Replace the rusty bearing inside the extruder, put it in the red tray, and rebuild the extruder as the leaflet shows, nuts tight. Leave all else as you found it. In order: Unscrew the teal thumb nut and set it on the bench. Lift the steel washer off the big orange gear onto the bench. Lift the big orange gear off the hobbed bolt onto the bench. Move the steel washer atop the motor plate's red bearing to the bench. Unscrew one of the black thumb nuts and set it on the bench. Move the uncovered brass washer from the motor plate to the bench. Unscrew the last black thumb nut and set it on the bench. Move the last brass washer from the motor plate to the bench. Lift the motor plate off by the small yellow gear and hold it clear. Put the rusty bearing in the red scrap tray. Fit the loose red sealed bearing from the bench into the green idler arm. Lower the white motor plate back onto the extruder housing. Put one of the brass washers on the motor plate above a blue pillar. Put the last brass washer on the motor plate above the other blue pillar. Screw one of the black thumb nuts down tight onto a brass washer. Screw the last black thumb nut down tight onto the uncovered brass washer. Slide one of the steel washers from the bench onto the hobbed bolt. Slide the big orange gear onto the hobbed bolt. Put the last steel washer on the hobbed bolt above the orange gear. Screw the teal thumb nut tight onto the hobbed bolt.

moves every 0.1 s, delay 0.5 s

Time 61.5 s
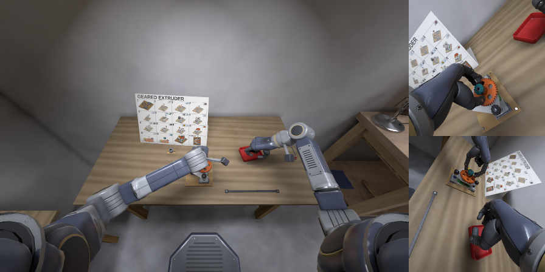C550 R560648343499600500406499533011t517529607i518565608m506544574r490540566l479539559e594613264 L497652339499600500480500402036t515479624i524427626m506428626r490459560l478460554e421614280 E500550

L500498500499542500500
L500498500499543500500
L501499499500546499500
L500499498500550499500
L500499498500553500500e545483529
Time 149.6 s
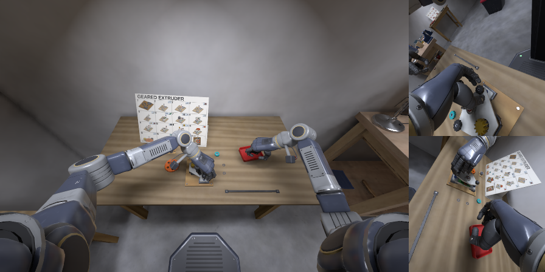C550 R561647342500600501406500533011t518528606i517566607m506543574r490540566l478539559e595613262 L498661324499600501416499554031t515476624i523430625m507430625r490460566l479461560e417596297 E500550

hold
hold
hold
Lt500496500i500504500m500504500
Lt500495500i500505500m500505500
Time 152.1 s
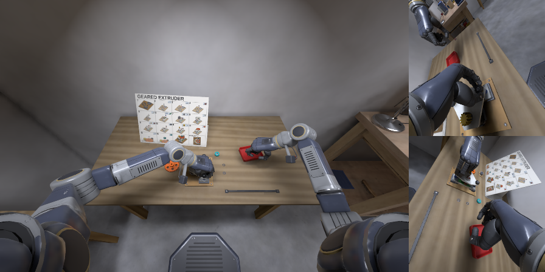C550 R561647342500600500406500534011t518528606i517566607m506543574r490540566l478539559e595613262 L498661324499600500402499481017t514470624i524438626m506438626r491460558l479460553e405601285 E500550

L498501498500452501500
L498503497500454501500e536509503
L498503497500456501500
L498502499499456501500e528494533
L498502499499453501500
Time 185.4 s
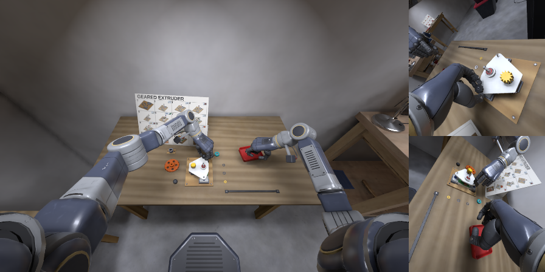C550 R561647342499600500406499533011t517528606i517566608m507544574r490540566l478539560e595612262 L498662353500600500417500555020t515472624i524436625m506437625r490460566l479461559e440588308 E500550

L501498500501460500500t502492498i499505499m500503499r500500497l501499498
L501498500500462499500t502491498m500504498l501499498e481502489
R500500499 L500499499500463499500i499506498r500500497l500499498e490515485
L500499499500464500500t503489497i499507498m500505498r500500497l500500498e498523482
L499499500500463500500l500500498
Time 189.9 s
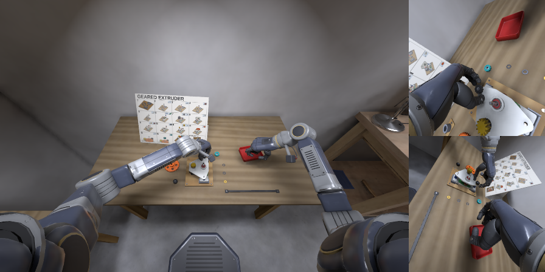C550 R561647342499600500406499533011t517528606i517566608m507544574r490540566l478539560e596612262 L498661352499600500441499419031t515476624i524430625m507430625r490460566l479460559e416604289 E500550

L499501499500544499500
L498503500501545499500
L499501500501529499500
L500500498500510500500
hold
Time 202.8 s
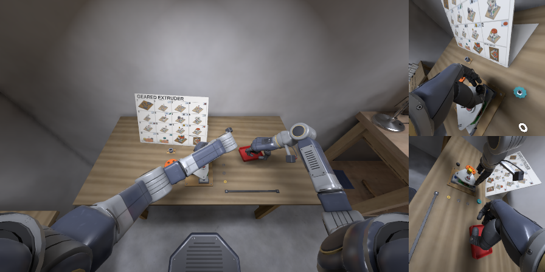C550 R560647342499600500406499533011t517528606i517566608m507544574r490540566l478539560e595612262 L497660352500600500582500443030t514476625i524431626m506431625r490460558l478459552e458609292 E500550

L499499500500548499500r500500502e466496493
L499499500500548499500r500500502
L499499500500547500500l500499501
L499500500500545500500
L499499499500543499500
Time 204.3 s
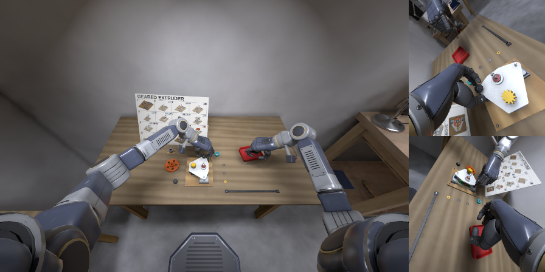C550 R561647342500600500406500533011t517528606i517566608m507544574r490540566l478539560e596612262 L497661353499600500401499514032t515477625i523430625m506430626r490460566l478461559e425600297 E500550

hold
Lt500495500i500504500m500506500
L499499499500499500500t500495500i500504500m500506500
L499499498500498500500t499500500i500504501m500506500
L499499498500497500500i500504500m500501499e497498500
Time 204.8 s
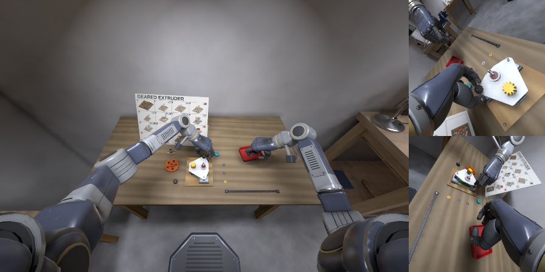C550 R561647342499600500406499533011t517528606i517566608m507544574r490540566l478539560e596612262 L498661353500600500404500528031t515476625i523430625m506430626r490460566l478461559e430597301 E500550

L500499498500495500500i500506500
L500499499501491500500t500499499m500499499
L500499499500475501500t501492498i500502499m500505499
L500499499500459501500t501489498i499502499m500506499r500500497l501500498
L501498498500454500500t502491498m500505499e484528468
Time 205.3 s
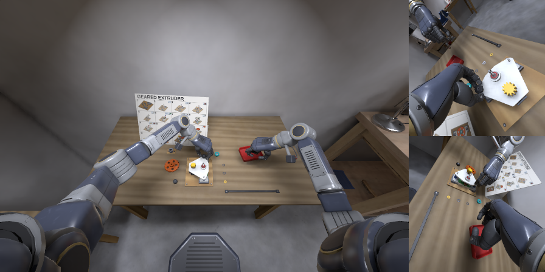C550 R561647342499600500406499533011t517528606i517566608m507544574r490540566l478539560e595612262 L497661352500600500403500526020t515472625i524437626m506438627r490460566l478461559e430597301 E500550

L500498499500455499500t502491498i499503499r500500497l501500497e496532466
L499499500501456499500t502490498i499504499m500506498r500500497
L499499501501456500500t502489497i499505498l500500498
L499499500500455500500t502488497m500507497r500500497l500500498
L499499500500453500500t502487497i499506498l500499498
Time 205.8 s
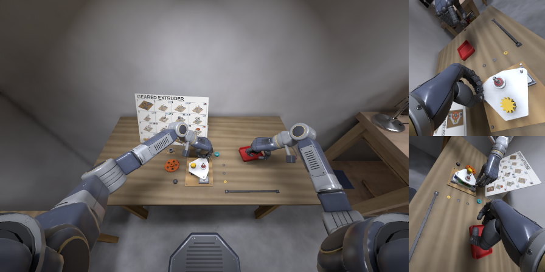C550 R561647342499600500406499533011t517528606i517566608m507544574r490540566l478539560e596612262 L498661352499600500402499480018t514471625i524439626m506438626r490460564l479461558e422602294 E500550

L498500499500451500500r500499497l501499498
L498500498500449501500i499505498l500499498e531504505
L499501497499446501500r500499498l500499498
L500501497500445501500
L500500497500445501500
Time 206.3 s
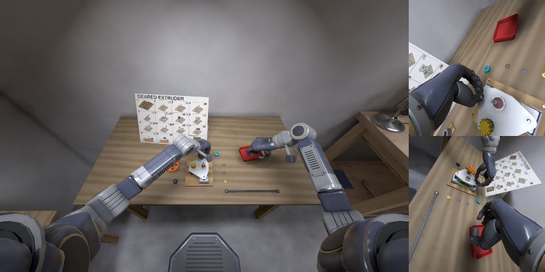C550 R561647342499600500406499533011t517528606i517566608m507544574r490540566l478539560e596612262 L498661353500600500450500413017t515471625i524439625m506438626r490460560l479461555e424616279 E500550

L500500497499444501500m499508497r500499499l500499499e548479526
L499500497499444501500
L499500497499448500500
L499500498500454500500r499499499
L499500499500460500500
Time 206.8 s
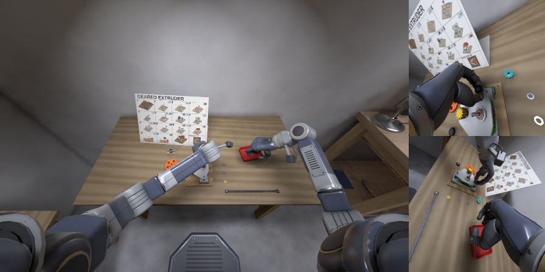C550 R561647342499600500406500533011t517528606i517566608m507544574r490540566l478539560e596612262 L497661353501600501546500411017t515470625i524439625m507438626r490459557l479459552e442618282 E500550

L499500498500476500500
L499500498500492500500
hold
hold
L499500499500501500500t501491498i499504499m500506498r500499500
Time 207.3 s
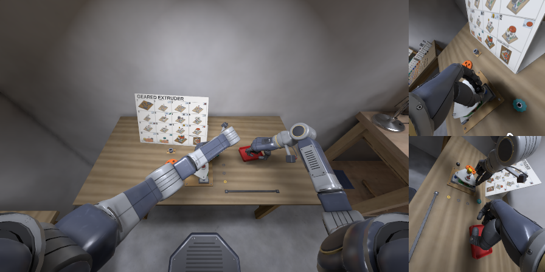C550 R560647342499600500406499533011t517528606i517566608m507544574r490540566l478539560e595612262 L497661353500600501599500487017t515470625i524439625m506438626r490458556l478458551e467605293 E500550

L499500499500503500500t500497499i500502499m500502499r500499500
L499500498500505500500t500501500i500499500m500499500r500501500
L499499498500509500500t500502500i500498500m500498500r500501500
L498498498500522500500t500503500i500497500m500497500
L498496498500537500500t500504500i500496500m500496500e464525490
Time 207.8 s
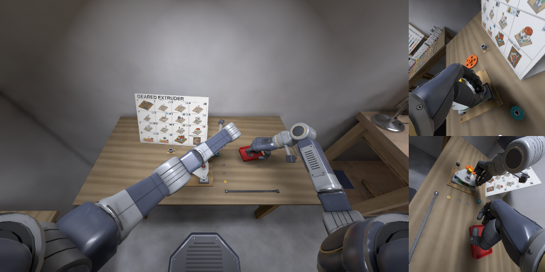C550 R560647342499600500406499533011t517528606i517566608m507544574r490540566l478539560e595612262 L497661353500600500600500501017t515470625i524439625m506439626r490458556l478458551e473599295 E500550

L499497498500546500500t500505500i500494500m500494500r500500503l501502502e456525488
L499499498500551500500t500503500r500501504l500501503
L499499499500553500500t500501500r500501507l501502505
L500499500500553500500l500501503
L500499500500554500500r500500504e458513478
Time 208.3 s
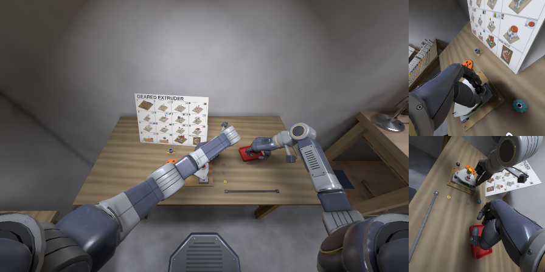C550 R560647342499600500406499533011t517528606i517566608m507544574r490540566l478539560e595612262 L497661352500600500597500475023t515473625i524435625m506435626r490458556l478458551e468604293 E500550

L499499500500554499500l500500502
L498498501500553499500r500500502e465502486
L499498501501552500500
L499499500501550500500l500500502
L499500500500547500500e475480518
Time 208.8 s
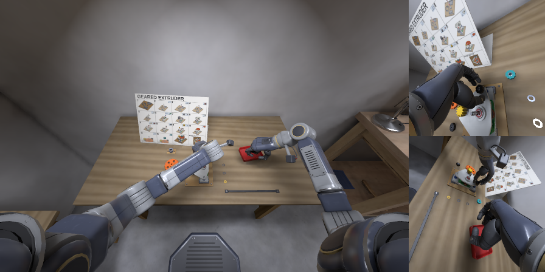C550 R560647342499600500406499533011t517528606i517566608m507544574r490540566l478539560e595612262 L498660352499600500532500405032t515477625i524430625m506430626r490459563l478460556e444617283 E500550

L499499500499545500500
L499499499499544500500l501500501
L500499499499545499500
L500498499499547499500
L500498499499549500500
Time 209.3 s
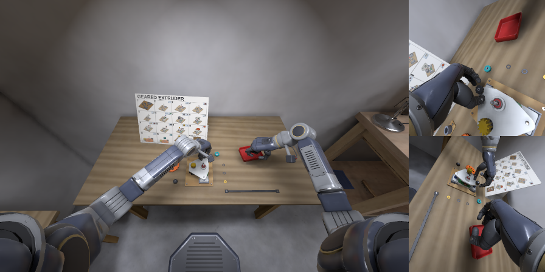C550 R561647342499600500406499533011t517528606i517566608m507544574r490540566l478539560e596612262 L498660353499600501439500421032t515477625i524430625m506430626r490459566l478460559e426617278 E500550

L500499499500548500500
L499501500500544499500
L498502500500539499500
L499501500500525499500
L499500499
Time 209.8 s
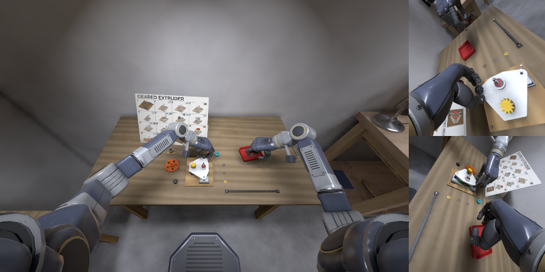C550 R561647342499600500406500533011t517528606i517566608m507544574r490540566l478539560e596612262 L498661352499600500400499496032t515477625i524430625m506430626r490459566l479460560e423605292 E500550

hold
hold
hold
hold
Lt500494500i500505500m501506500
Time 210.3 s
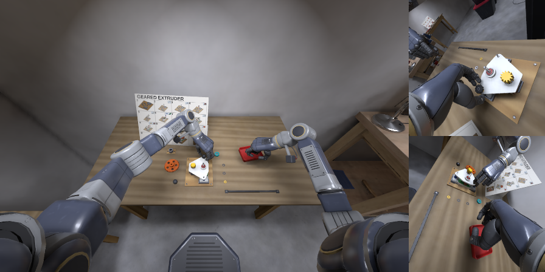C550 R560647342499600500406499533011t517528606i517566608m507544574r490540566l478539560e595612262 L497662352500600500418500558032t515477625i524430625m506430626r490459566l479460560e442592306 E500550

hold
L499499498500499500500t500494500i500505500m500506500
Lt500495500i500505500m500506499
L499499498500498500500t500500499i500505500m500506499
L499499498501497500500i500505500m500501499
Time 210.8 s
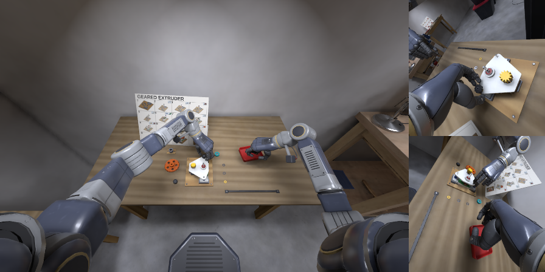C550 R560647342499600500406499533011t517528606i517566608m507544574r490540566l478539560e595612262 L497662353500600500418500558032t515476625i524430625m506430626r490459566l479460560e443592306 E500550

L499499498501496500500t500494499i499501500m500502499
L500498498500492500500t501488498i499501499m500503499r500500499l500500498
L500498498500476500500t501485497i499502498m500505498r500500497e473513489
L500498498500461500500t502489498l501500497
L500498498500454500500i499504499r500500497
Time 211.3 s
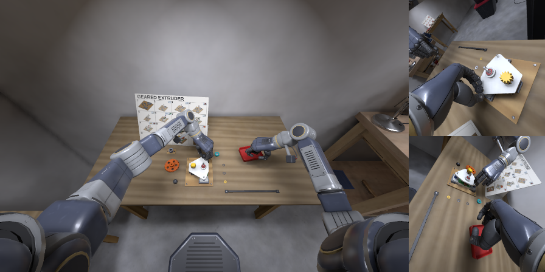C550 R560647342499600500406499533011t517528606i517566608m507544574r490540566l478539560e595612262 L498662352500600500417500555020t515472625i524438626m507438626r490459566l479460560e442593306 E500550

L500498498500451500500t502489497m499506497r500500497l501500498
L500498499500451499500t503488497i499505499m499507498l500500498e485529465
L500498500501453499500t503487496m499507497r500500497l500500498
L500499501501454500500l500500498
L499499501500454500500i499506498r500499497l500499498
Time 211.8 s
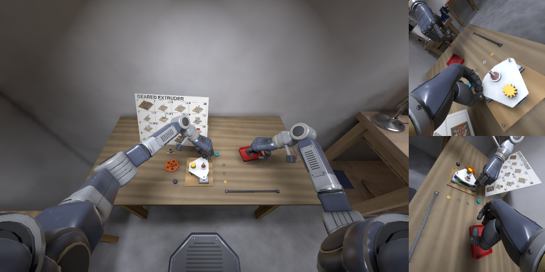C550 R560647341499600500406499533011t517528606i517566608m507544574r490540566l478539560e595612262 L498661352499600500401499515018t514470625i524437625m507437626r490460563l479460557e430599299 E500550

L499499501500453500500m500506498l500499498
L499499500500451500500
L498500499500449501500t501487496r500499498l500499498
L498500498500448501500
L499500498500447501500e534493519
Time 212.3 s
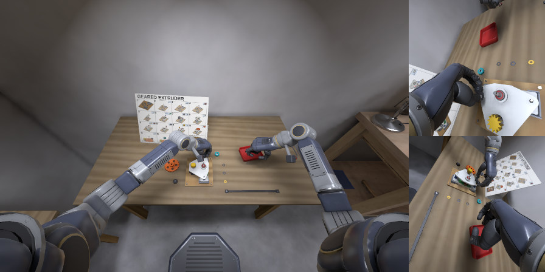C550 R561647342499600500406499533011t517528606i517566608m507544574r490540566l478539560e596612262 L498661353500600500427500431017t515469625i524437625m506438625r490460559l479460554e422613282 E500550

L500500498500446501500r499498499
L499500498500445502500
L500500497500445502500
L500499497500446501500
L499499498499451500500
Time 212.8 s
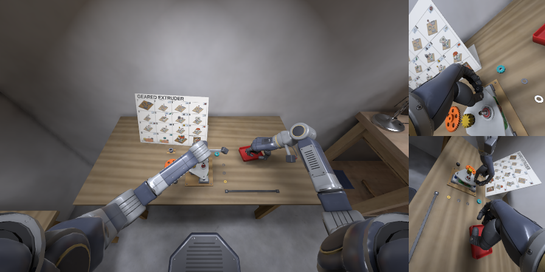C550 R561647342499600500406499533011t517528606i517566608m507544574r490540566l478539560e596612262 L497661352501600500513499401017t514469624i524438625m506438625r490458556l478459551e436620277 E500550

L499499499499456500500
L499499499500464500500
L499499499500480500500
Lt502489497i499505499
Lt502492498i499504499m500505498
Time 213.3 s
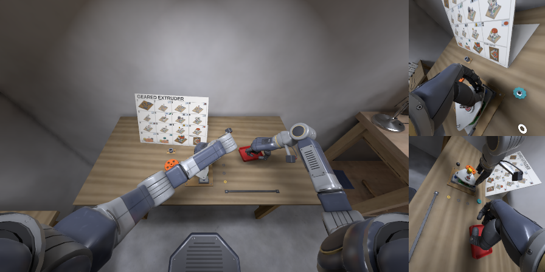C550 R560647342499600500406499533011t517528606i517566608m507544574r490540566l478539560e595612262 L497661352500600501591500459017t515469624i524437625m506438626r490457555l478458551e460611289 E500550

hold
Lt501494499i500503499m500503499
L499499499500501500500t500498500i500501500m500501500
L499499498500502500500t500501500i500499500m500499500
L499499498501505500500t500502500i500497500m500497500
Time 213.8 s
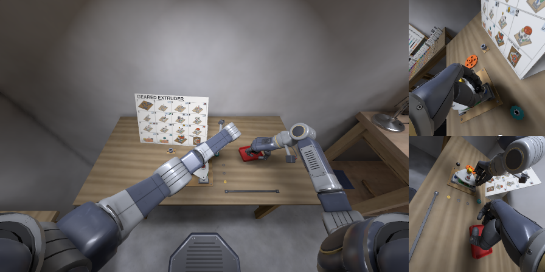C550 R560647342499600500406499533011t517528606i517566608m507544574r490540566l478539560e595612262 L497661352500600500600500501017t515469624i524437625m506438626r490457555l478458551e474599295 E500550

L498499498501511500500t500503500i500496500m500496500
L498497498500526500500t500505500i500495500m500494500r500501501l500500501e474520494
L498496498500540500500i500496500r500502504l500501504
L499498497500548500500l500501503
L499499499500552500500r500502506l501502505
L500499500500554500500r500500504l501500503e454519481
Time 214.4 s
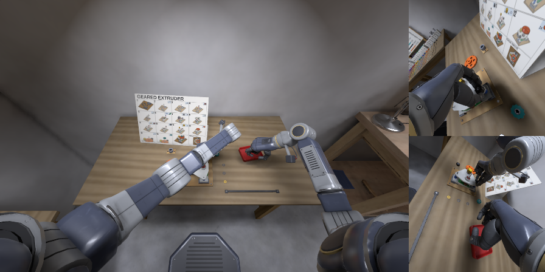C550 R560647342499600500406499533011t517528606i517566608m507544574r490540566l478539560e595612262 L497661352500600500600500497021t515472625i524436625m506436626r490457555l478458551e473601294 E500550

L500499500500554500500r500500504l500500503
L499499500500554500500r500500502l500500502
L499498500500554500500r500500502e464508481
L499498500500553500500r500500502l501500501
L499499500500551499500l501500501
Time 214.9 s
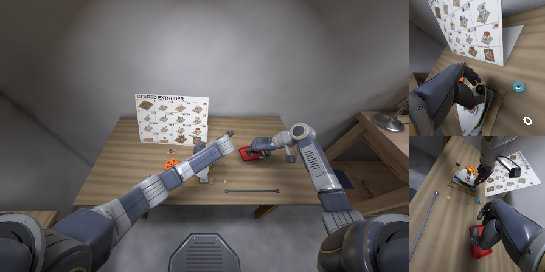C550 R560647342499600500406499533011t517528606i517566608m507544574r490540566l478539560e595612262 L497660352500600500571500430031t515476625i524431625m506430626r490459560l478460555e453614287 E500550

L499499500500549499500r500501501e473486511
L499499500500548500500l500501501
L499499500500547500500
L499499500499547500500
L499499499499548500500
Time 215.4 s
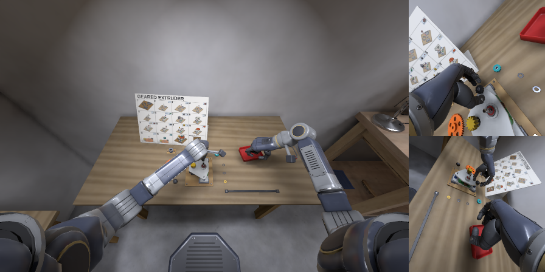C550 R561647342499600500406499533011t517528606i517566608m507544574r490540566l478539560e596612262 L498660352499600500476500403031t515477625i524431625m506430626r490459565l478460558e432620276 E500550

L499500500499549499500
L499502500499548499500
L500501500500532499500
L500499499500513499500
hold
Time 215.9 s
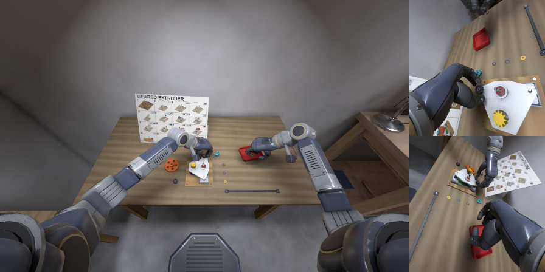C550 R561647342499600500406499533011t517528606i517566608m507544574r490540566l478539560e596612262 L498660352498600501408499460031t515477625i524431625m506430626r490460566l478461560e422610286 E500550

hold
Lt500496500i500503500m501504500
L499499500500499500500t500494500i500505500m501506500
Lt500494500i500505500m500506500
L500499499501498500500t500494500i500505500m500506500
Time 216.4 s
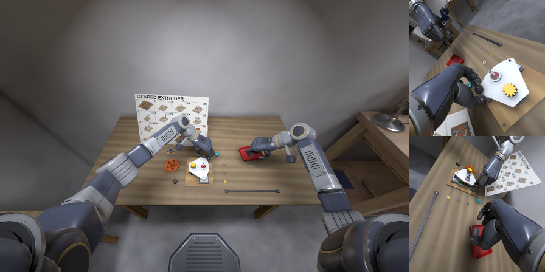C550 R560647342499600500406499533011t517528606i517566608m507544574r490540566l478539560e595612262 L497661352500600500403500525031t515477625i524431625m506430626r490460566l478461560e431600299 E500550

L499500498501498500500t500499499i500505500m500502499
L499500498500497500500i500506500
L500499499500496500500t501494498i499502499m500504498
L500498499500491500500t501488498i499502499m500506499r500499498l501499498
L500498499500474500500t501487498r500500497
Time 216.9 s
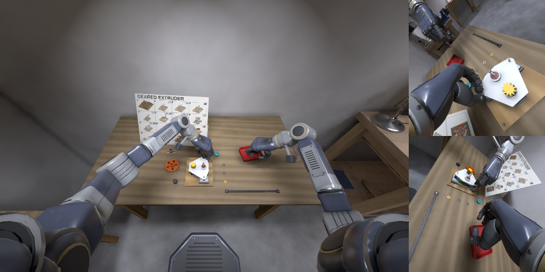C550 R561647342499600500406499533011t517528606i517566608m507544574r490540566l478539560e596612262 L497661353500600500403500524022t515472625i524435625m507435626r490460566l478461560e431600299 E500550

L501498498500458500500i499503499r500500497l501499497
L500498498500452500500t502489497m499506497r500500497e488527466
L499499499500451500500t503488497i499505499m499507497r500500497l500500498
L500499500501452500500t503487496i499505498m499508496r500500497l500500498
L500499501501453500500m500508497r500500497l500500498
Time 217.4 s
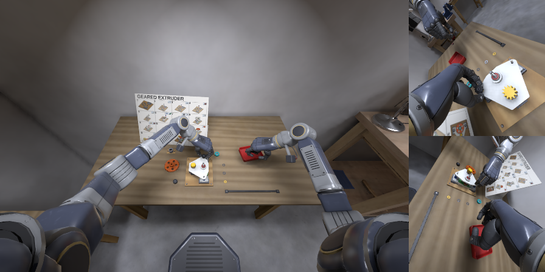C550 R561647342499600500406499533011t517528606i517566608m507544574r490540566l478539560e595612262 L498661352500600500401500515019t514471624i524438626m507437626r490460565l478461559e429602297 E500550

L499499500500452500500r500499497l500499498
L498499499500450500500m500507498r500499497l500499498
L499501498500448501500
L499501498500446501500t500487496r500499498l500499498
L499501498500445501500e535491522
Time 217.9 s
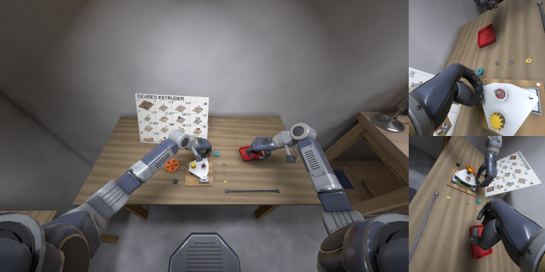C550 R561647342499600500406499533011t517528606i517566608m507544574r490540566l478539560e596612262 L498661353499600500424499435018t515470625i523438626m506437626r490460561l479460555e424615281 E500550

L499501498500445501500
L499500499500452501500t501488497r500498499
L500500498500473501500
L499500498500492501500
hold
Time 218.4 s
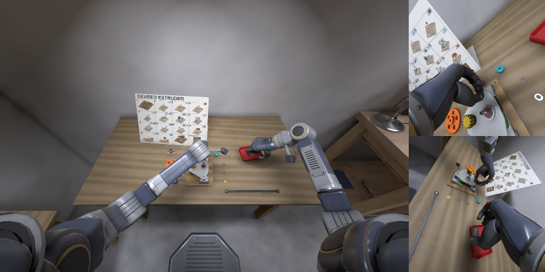C550 R561647342499600500406499533011t517528606i517566608m507544574r490540566l478539560e596612262 L498661353501600500510499400018t515470624i523437625m507437626r490459557l478459552e438620277 E500550

hold
L499500499
hold
L500500500
hold
